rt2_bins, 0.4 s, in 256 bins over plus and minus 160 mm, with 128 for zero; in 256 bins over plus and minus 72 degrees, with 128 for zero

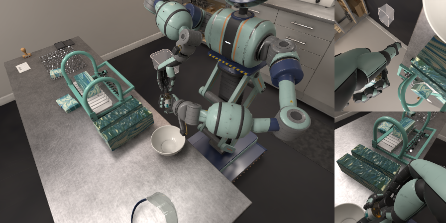R 521 32 245, 29 30 -91, 27 -94 -22, 15, tips 15 29 124, 21 60 126, 3 57 126, -12 52 122. L 579 7 179, 60 -80 -8, 76 52 39, 0, tips 69 -93 80, 22 -34 69, 5 -33 68, -12 -31 64. Camera 868 562 775, -37 -58 -73, -79 60 -7

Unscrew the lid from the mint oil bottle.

0 130 128 130 102 114 192 255 128 128 128 128 128 128 128 128 128 128 128 128 128 128 128 128 128 128 255 128 128 128 127 129 132 128 129 132 129 129 130
